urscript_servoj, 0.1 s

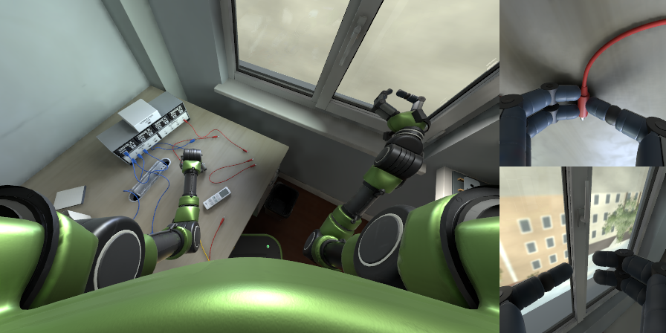R joints 36 0 140 1 -40 -90, 539 -437 1277, 99 9 14, -8 99 -10, 21, tips 0 -19 130, 12 19 131, -12 18 131. L joints 6 5 86 -17 -54 -146, 558 284 750, 4 -6 -100, 84 54 0, 5, tips 0 12 127, 12 -11 130, -12 -10 130. Torso joints 633. Base. Head 0 62. Camera 97 0 1620, 47 0 -88, 0 -100 0
servoj([0.6224, -0.0032, 2.4516, 0.0115, -0.7048, -1.5672]) # right
rq_move(213) # right
set_thumb([0.000, -0.019, 0.130]) # right
set_index([0.012, 0.019, 0.131]) # right
set_middle([-0.012, 0.018, 0.131]) # right
servoj([0.0967, 0.0802, 1.5095, -0.3029, -0.9493, -2.5423]) # left
rq_move(245) # left
set_thumb([0.000, 0.012, 0.127]) # left
set_index([0.012, -0.011, 0.130]) # left
set_middle([-0.012, -0.010, 0.130]) # left
set_torso([0.633])
set_base([0.000, 0.000, 0.0000])
set_head([-0.0007, 1.0811])

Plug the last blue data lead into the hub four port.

rq_move(214) # right
set_thumb([0.000, -0.019, 0.129]) # right
rq_move(241) # left
set_thumb([0.000, 0.013, 0.127]) # left
set_index([0.012, -0.013, 0.130]) # left
set_middle([-0.012, -0.012, 0.130]) # left
set_base([0.000, 0.000, -0.0002])
set_head([-0.0024, 1.0811])
